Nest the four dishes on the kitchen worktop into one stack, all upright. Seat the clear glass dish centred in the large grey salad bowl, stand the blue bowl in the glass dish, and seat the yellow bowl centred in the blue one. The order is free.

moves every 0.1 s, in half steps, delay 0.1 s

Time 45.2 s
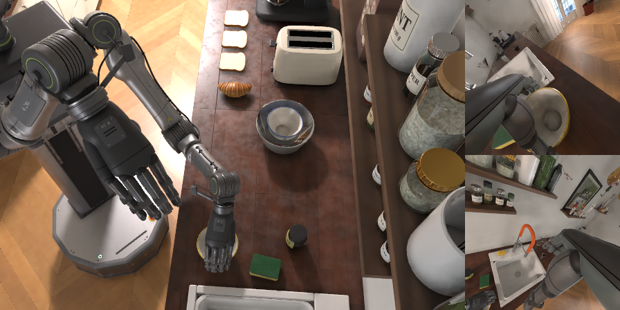C560 R471668339515599501558492419114t518487647i525624648m505625649r485625645l467623622e389679372 L491843368500600500515500599114t517523641i525365642m505365643r485364639l466368616e457818460

Li500511506m500511506r500511506l500510507
Li500511505m500511504r500511504l500509505
Lt501507495i500501500m500511502r500511502l501508505
L497500502t501498500i500504502m500499500r500504501l500502501
Lt500483505i500506502
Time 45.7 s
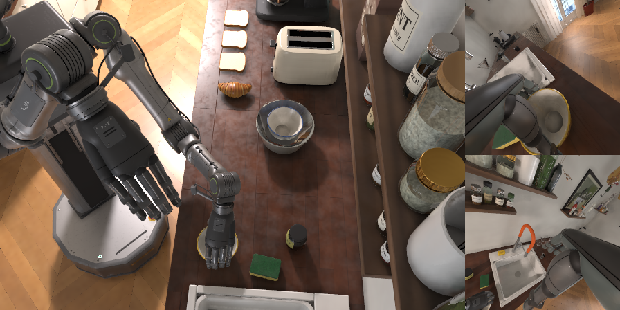C560 R471668339515599501558492419114t518487647i525624648m505625649r485625645l467623622e389679372 L491843368500600500515500599114t518523641i525372647m505379649r485380645l467382625e457819460

Lt500476507i500511503m500500499l500498499
L498496501t500477506i499514504m500504500
L497490499t501478505i499515504
L497478499i499514504r500503500
L497460499
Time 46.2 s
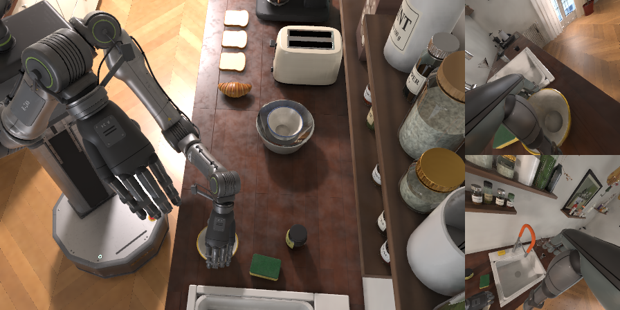C560 R471668339514599501558492419114t518487647i525624648m505625649r485625645l467623622e389679372 L491842368500600500515500599114t518518644i525371646m505377648r485378645l467380624e458818460

L500442507
L505434520
L518438545
L534448573
L549460597t499481504i499515504
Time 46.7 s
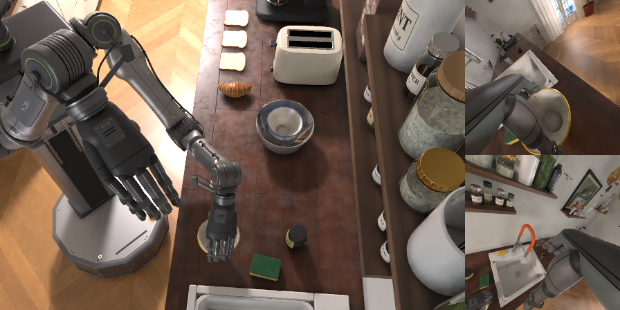C560 R471668339515599501558492419114t518487647i525624648m505625649r485625645l467623622e389679372 L494831373501600500515500599114t519518645i525370646m505377648r485379645l467380624e464816463

L557468615
L561470622
L561468624
L561464624
L561460624
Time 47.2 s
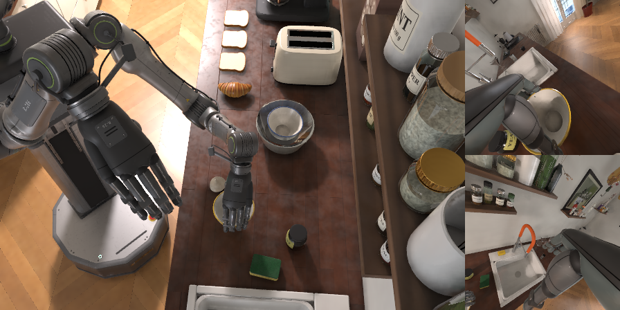C560 R472668339515599501558492419114t518487647i525624648m505625649r485625645l467623622e389679372 L507825398501600500515500599114t519518645i525370646m505377648r485379645l467380624e478812486

L560458623
L560456623501500502500t498482504i499516505
L560456623
L561456624
L561458624
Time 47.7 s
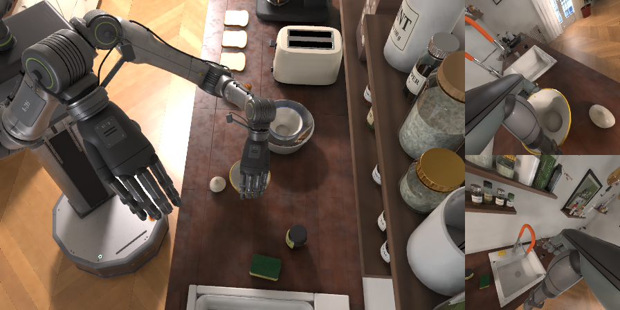C560 R471668339515599501558492419114t518487647i525624648m505625649r485625645l467623622e389679371 L520817423500600499515501599114t518519645i525371646m505377648r485379645l467380624e489799513

L561460624
L561464624
L561470624t499483504
L561476624
L562482626
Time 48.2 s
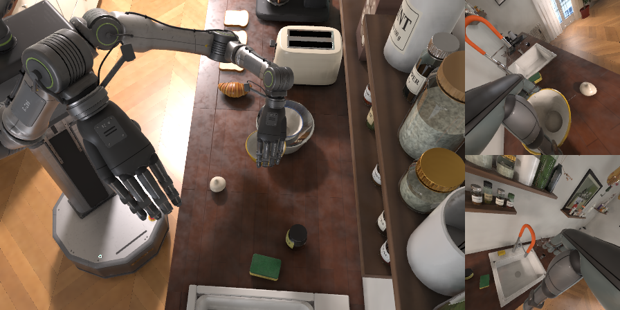C560 R471668339515599501558492419114t518487647i525624648m505625649r485625645l467623622e389679371 L534811448500600499515501599114t518519645i525371646m505377648r485379645l467380624e493782537

L563490628
L561498629
L559506626
L555512619
L545514599i499517505r501502501
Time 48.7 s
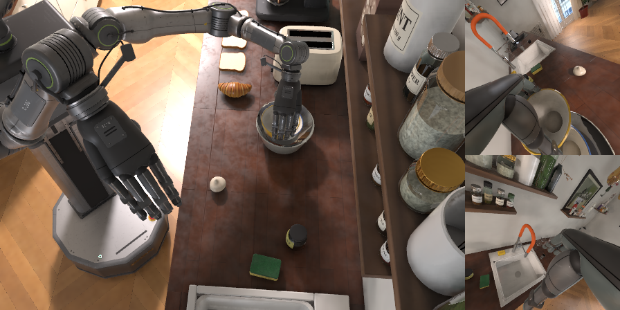C560 R471668339515599501558492419114t518487647i525624648m505625649r485625645l467623622e389679371 L547812474500600499515501599114t518519644i525371646m505377648r485379645l467380624e492769553

L533512574
L519504547
L507500524
hold
hold
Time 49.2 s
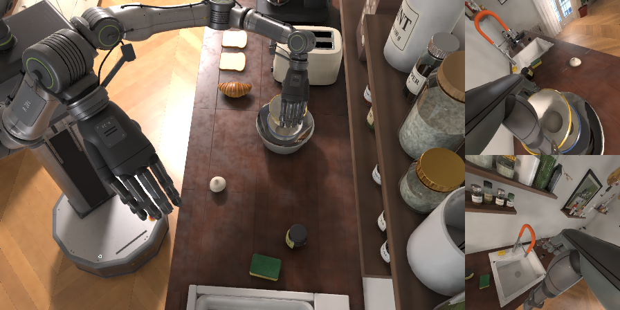C560 R471668339515599501558492419114t518487647i525624648m505625649r485625645l467623622e389679371 L553814484499600500515500599114t518520644i525372647m505378649r485379645l467380624e491766555

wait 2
L496506500
L495518499
L496536498
L496548498
L497552499t500482504r500503501
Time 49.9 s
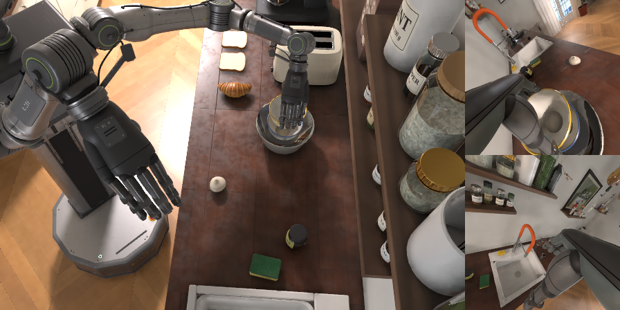C560 R471668339515599501558492419114t518487647i525624648m505625649r485625645l467623622e389679371 L553818484500600500515500599114t518520644i525372647m505378649r485379645l467380624e490770554

L496548500
L496538500
L496528500
L496520500
L496512500i499518505r501502500
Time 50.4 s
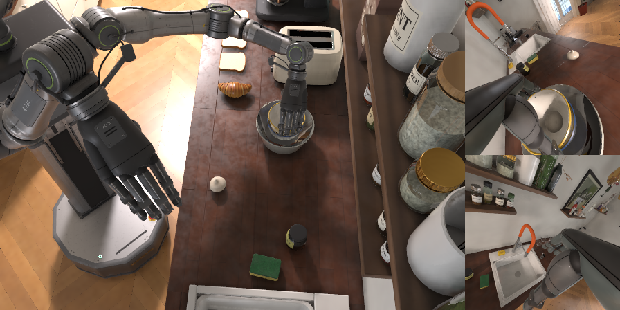C560 R471668339515599501558492419114t518487647i525624648m505625649r485625645l467623622e389679371 L553827483500600500515500599114t519520644i525371647m505377649r485380646l467380624e489775552

hold
L497510502
hold
hold
hold
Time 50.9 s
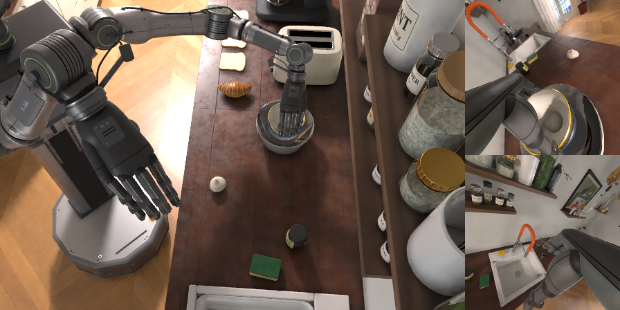C560 R471668339515599501558492419114t518487647i525624648m505625649r485625645l467623622e389679371 L553828483500600500515500599114t518520644i525371647m505378649r485380645l467380624e489776552

L497508502t499488503i499511503
L497506502t500496501i500504501m500501500r500501500
L497502502t500501500i500499500m500499500r500499500
L497500502i500499500l500499499
L497498502i500498499m500498500r500498500l500498499
L497494502t500499500i500498499
L496490500t500501499i500497498m500497499r500497499l500497498
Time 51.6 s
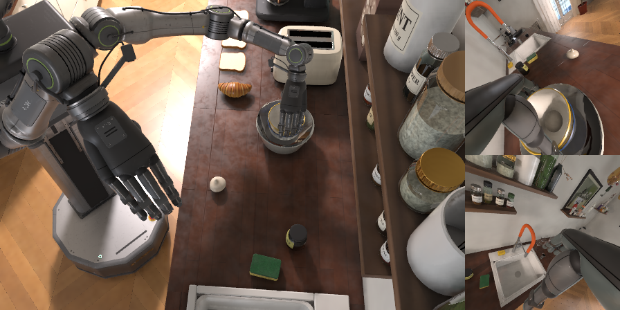C560 R472668339514599501558492419114t518487647i525624648m505625649r485625645l467623622e389679371 L553828483500600500515500599114t519522644i525369646m505376649r485378645l467377623e489776552

L496484500t500504498i500495497m500494498r500493497l500494496
L496470500t499504497i500494495m500492496r500490495l501492495
L495454503t499505496i500492494m500490494r500488493l500489492
L497436511t502504495i500492493m500490493r500488493l500490492
L498426524t499504496i500493494m500491494r500491494l498489490
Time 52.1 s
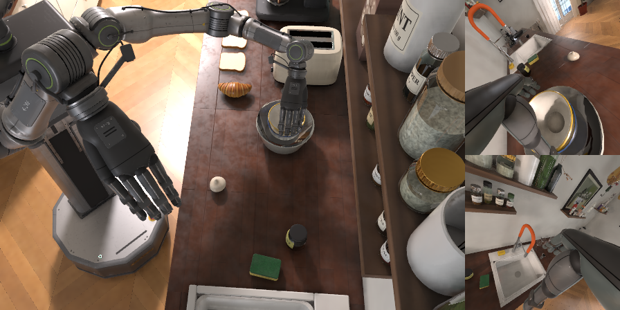C560 R471668339515599501558492419114t518487647i525624648m505625649r485625645l467623622e389679371 L553822484500600500515500599114t518528639i526360639m504364642r485364638l467366614e490771554

L503420547i500497497r500494496l499493494
L506422571t499501499i499500500
L509424593i499502502l501500501
L509428604i500502502l501502502
L510434606l501503503
